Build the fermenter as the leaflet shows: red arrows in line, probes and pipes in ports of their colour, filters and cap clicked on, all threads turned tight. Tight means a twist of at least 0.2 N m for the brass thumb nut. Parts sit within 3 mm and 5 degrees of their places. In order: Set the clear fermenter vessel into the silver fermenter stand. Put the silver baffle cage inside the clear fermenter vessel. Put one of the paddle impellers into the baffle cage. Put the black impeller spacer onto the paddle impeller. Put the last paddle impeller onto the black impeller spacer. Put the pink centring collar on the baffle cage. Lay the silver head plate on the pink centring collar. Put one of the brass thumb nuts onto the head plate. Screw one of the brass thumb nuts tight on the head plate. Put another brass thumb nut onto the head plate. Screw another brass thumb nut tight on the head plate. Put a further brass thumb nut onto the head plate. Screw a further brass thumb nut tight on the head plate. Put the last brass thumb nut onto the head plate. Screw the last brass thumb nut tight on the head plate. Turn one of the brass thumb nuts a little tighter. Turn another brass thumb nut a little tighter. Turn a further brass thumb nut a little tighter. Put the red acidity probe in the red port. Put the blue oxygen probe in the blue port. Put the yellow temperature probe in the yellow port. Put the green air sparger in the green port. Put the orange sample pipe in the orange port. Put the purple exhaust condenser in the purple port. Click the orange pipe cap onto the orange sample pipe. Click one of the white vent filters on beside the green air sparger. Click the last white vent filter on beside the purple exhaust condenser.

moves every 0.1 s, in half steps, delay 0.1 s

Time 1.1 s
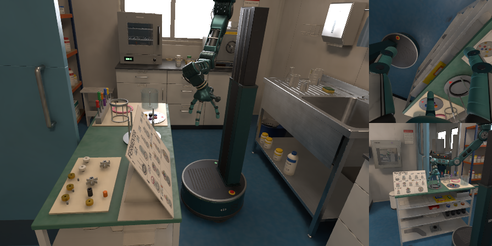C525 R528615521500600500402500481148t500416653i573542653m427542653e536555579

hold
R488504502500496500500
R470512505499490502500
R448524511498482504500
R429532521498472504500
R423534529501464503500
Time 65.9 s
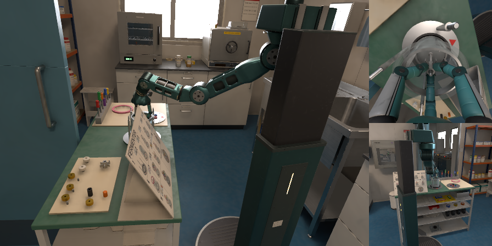C525 R449631538500600500558500419012t500486652i513507652m487507652e523581507

Ri489490493m511490493
Rt500506497i493494496m507494496
Rt500501499i499499499m501499499
Rt500499500i501500500m499500500
Rt500499500i501501500m499501500
Rt500498500i502501500m498501500
R500500500t500498500i502501500m498501500
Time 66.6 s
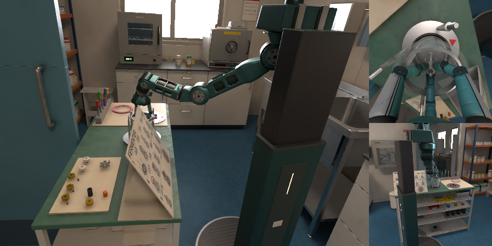C525 R449631538500600500558500419016t500484653i514508652m486508652e523581507

Rt500494500i504503500m496502500
Rm496502500
hold
hold
Rm498501500
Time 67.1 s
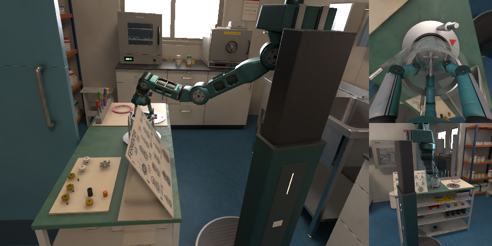C525 R449631538500600500558500419026t500478653i519511652m482510652e523581507

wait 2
R500480498m498501501
R500456498
R500426498
R501410496m501500500
R500402480500504500500
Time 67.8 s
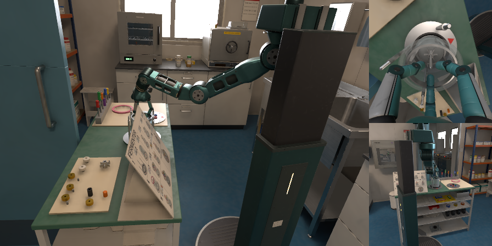C525 R449623538500600500558500419028t500478653i519511652m480512653e522579507

R499404462500506498500
R498404448500508498500
R499406446500510498500
R499410446500510500500
R500416450500510500500
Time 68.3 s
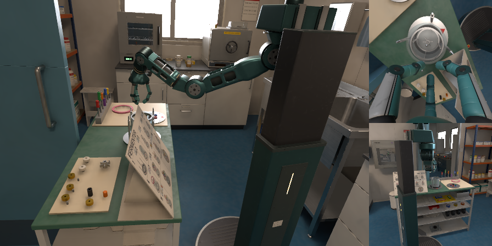C525 R449599528500600500553500416027t500478653i519511652m481511653e516571503

R501434458500508498500
R500454468500506498500
R500478480
R501492494498502500500
R502500500
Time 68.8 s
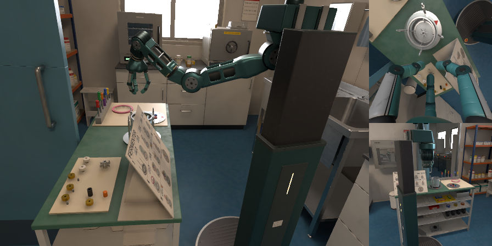C525 R449584518500600500548500412027t500478653i519511652m481511653e512563497

hold
hold
B497500496
B491500490
B484500482
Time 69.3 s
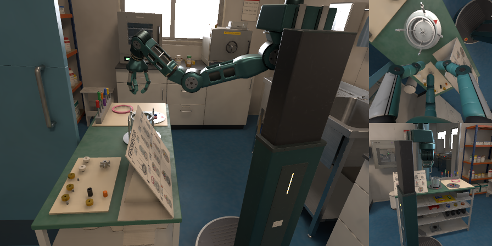C525 R449584519500600499547500412027t500478653i519511652m481511653e512563498

B478500476
R502498498 B472501469
R502498500 B466501462
B459502455
B454502449
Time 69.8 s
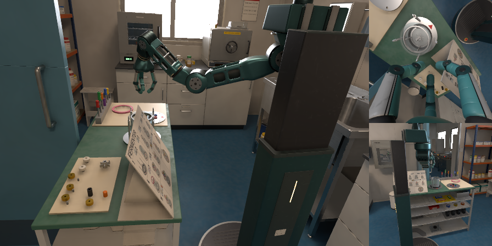C525 R458584522500600499538500408027t500478653i519511652m481511653e518563494

B449503442
B444503436
R502500499 B439504430
B436504426
B433505422
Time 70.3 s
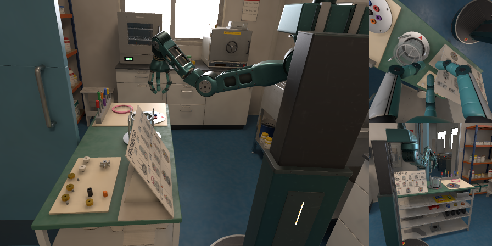C525 R477584524500600499518500402027t500478653i519511652m481511653e530564484

B429505419
R498500501 B426506416
B425506414
B424506412
B423506412
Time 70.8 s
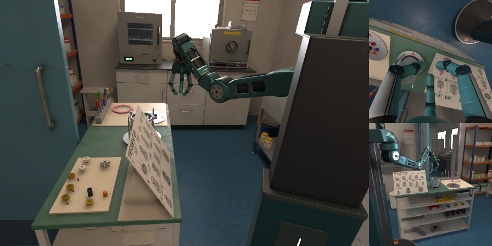C525 R503584520499600500489500401027t500478653i519511652m481511653e542564467

B422507411
B423507411
B424507413
B425506416
B427506418
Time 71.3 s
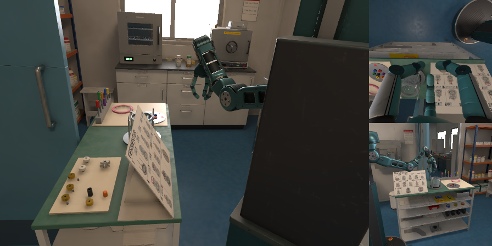C525 R528584508499600500458500409027t500478653i519511652m481511653e549564445

B430506420
B433506423
B437505429
B441505434
B446504439
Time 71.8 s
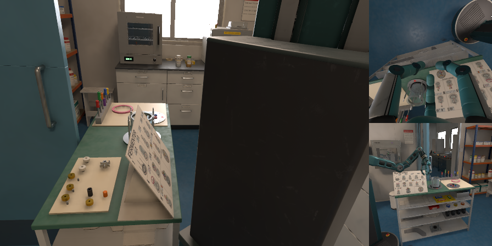C525 R548584489499600500432500426027t500478653i519511652m481511653e548564421

R500500502 B450504446
B456503454
R500500502 B461502460
B467502468
R500502502 B473501474
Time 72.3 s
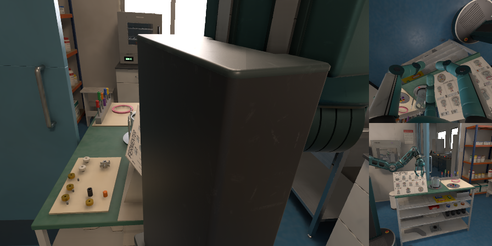C525 R556584476500600500420500440027t500478653i519511652m481511653e545563411

B480501482
R500502502 B487501490
B494501495
B495501503
B487501513
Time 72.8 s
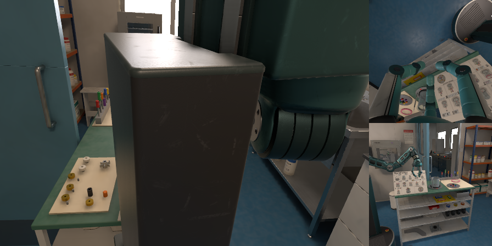C525 R557584470500600500417500445027t500478653i519511652m481511653e541563406

B473500529
R490496496 B459499550
R480494494 B448497567
R482496496 B440496577
R492498498 B435494583
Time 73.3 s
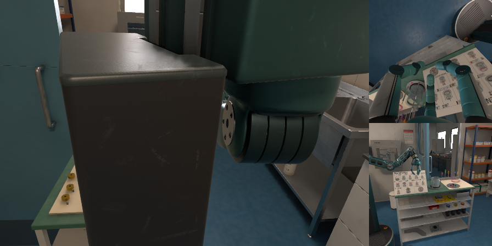C525 R529584468499600500422499437027t500478653i519511652m481511653e520563402

B433494584
B435494580
B439494572
B447495563
B457496549
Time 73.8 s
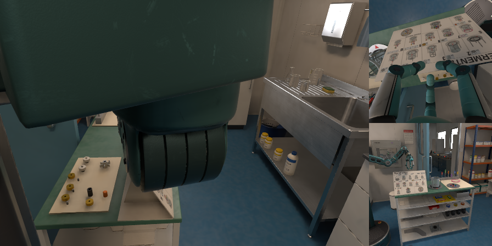C525 R454584446500600500444500417027t500478653i519511652m481511653e461563379

B470497533
R511502505 B485497516
R513502506
hold
hold
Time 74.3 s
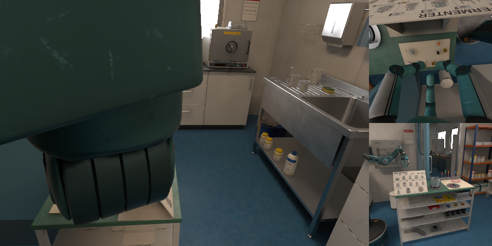C525 R434584436500600500451500413027t500478653i519511652m481511653e450563372

hold
hold
hold
R502500501
hold
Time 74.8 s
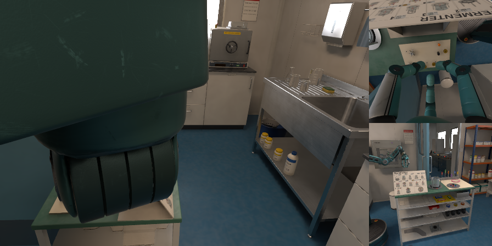C525 R435584436500600500450500413027t500478653i519511652m481511653e450563372

hold
hold
R493516492500496500500t500497500i503502500m497502500 B500500500
R484538486500494500500
R476564480500490500500
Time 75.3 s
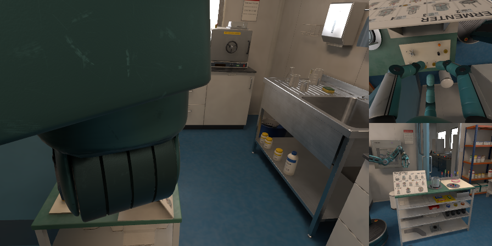C525 R434586436499600500452500412030t500476653i520512652m480512653e450566371

R471580478500486500500
R468592474500484500500
R466594473500484500500
R465596471500482500500
R467596472500484500500
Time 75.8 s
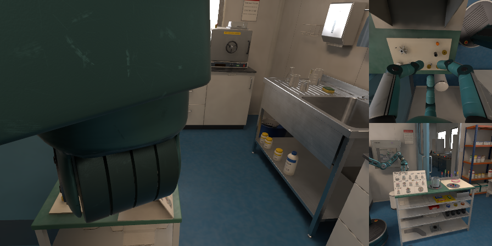C525 R427607430500600500463500407034t500475653i522513652m478513653e450581361

R472598474502486501500
R477598478502488501500
R478598481500488500500
R481590485500490500500
R488574488
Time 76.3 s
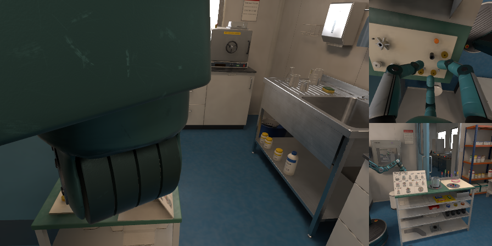C525 R420630425500600500473500404034t500475653i522513652m478513653e450589354

R493554492502496501500
R497528497
hold
hold
hold
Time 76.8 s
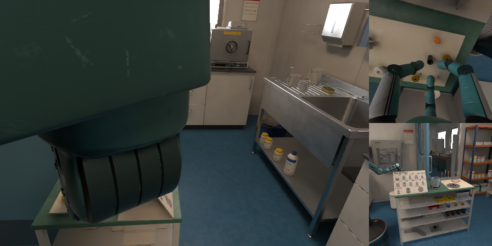C525 R419642423500600500477500403034t500475653i522513652m478513653e451592351

hold
R500516500
R500530500
R500536500
R500532500
R500532500
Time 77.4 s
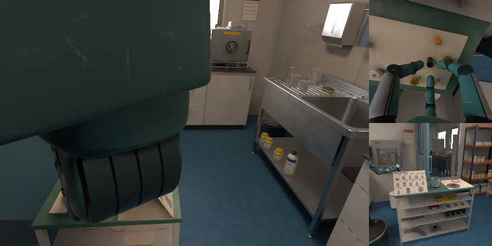C525 R418647423500600500477500403034t500475653i522513652m478513653e451592351

R500530500
R500518500
hold
hold
hold
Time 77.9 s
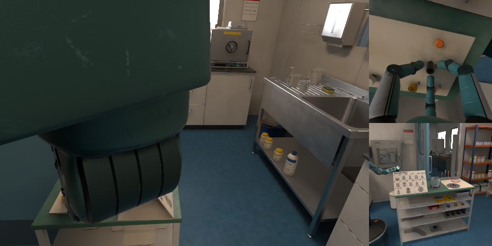C525 R418652423500600500477500403034t500475653i522513652m478513653e451592351

Rt500505500i496498500m505497500
hold
Rt500505500i496498500m505497500
Rt500505500i496498500m505497500
Rt500505500i496498500m505497500
Rt500505500i496498500m505497500
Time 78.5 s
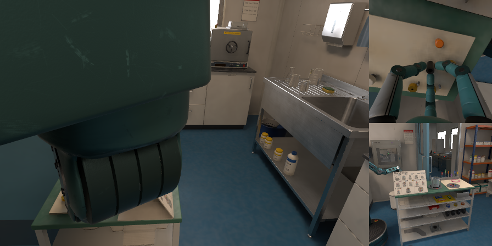C525 R418652423500600500477500403019t500483653i516510652m485509653e451593351

Rt500505500i496497500m505497500
Rt500505500i496497500m505497500
Rt500503498i496498498m504497497
Rt500507496i491495495m510495494
Rt500511494i487492492m514492491
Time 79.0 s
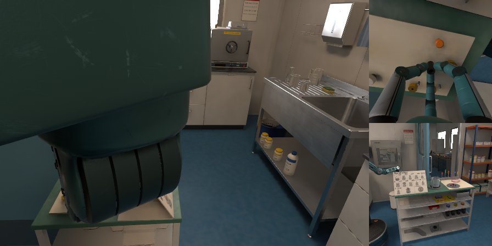C525 R418652423500600500477500403014t500485653i514508653m487507653e451592351

Rt500511494i487492492m514492491
R500488500
R500468500m514492492
R502442501
R507422503
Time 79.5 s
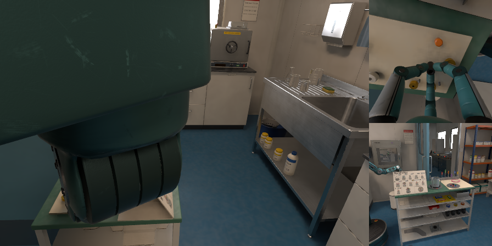C525 R418648423500600500477500403012t500486652i513508652m488507652e451593350

R512404508
R514392509
R517388510
R522388515
R535392520
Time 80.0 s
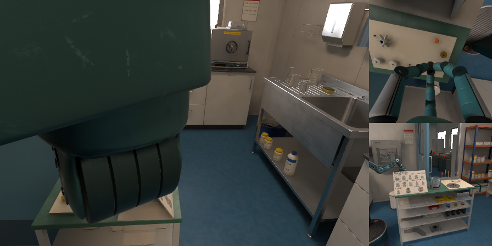C525 R422620425500600501477501403012t500486652i513508652m488507652e451588356

R548398529
R559406534
R565410536
R566412535
R567410535
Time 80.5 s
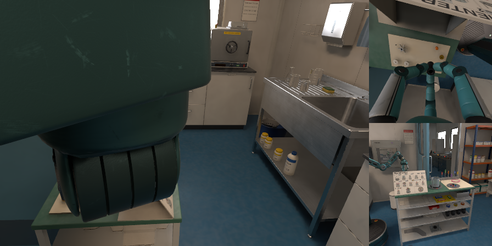C525 R435598432500600500477500403012t500486652i513508652m488507652e454579365

R568414534
R572422535
R567446531
R558476527
R541498517
